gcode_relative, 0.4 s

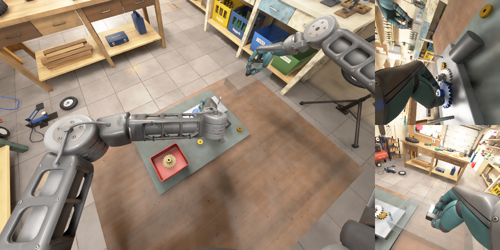R 652 -359 184, -13 29 -95, 91 41 0, 10, tips 15 35 124, 23 60 125, 7 59 125, -10 43 56. L 532 -109 78, 41 42 -81, -74 68 -2, 8, tips 15 -30 125, 15 -63 126, 7 -44 72, -10 -41 64. Base. Head -8 64. Camera 222 -8 591, 44 -6 -90, -13 -99 0

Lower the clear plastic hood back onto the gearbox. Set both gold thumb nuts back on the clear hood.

T1 G91 G1 X0.0 Y0.0 Z0.0 A0.0 B0.0 C0.0 S0.0
T2 G91 G1 X0.0 Y0.0 Z0.0 A0.0 B0.0 C0.0 S17.8
T2 M100 (thumb) -0.1 8.4 0.2
T2 M100 (index) 0.0 -10.4 0.8
T2 M100 (middle) 0.1 0.0 1.1
